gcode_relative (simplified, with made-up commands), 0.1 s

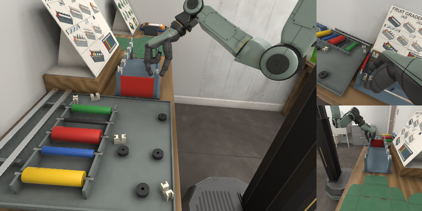R 469 -174 962, -1 29 -96, 100 -2 -1, 11, tips 20 35 149, 21 77 150, 8 52 82, -13 50 75. Base. Camera 485 516 1268, -4 -83 -55, -100 0 8

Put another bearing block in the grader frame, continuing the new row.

G91 G1 X0.4 Y0.9 Z9.0 A0.0 B0.0 C-0.5 S10.3
M100 (middle) 0.0 0.0 1.3
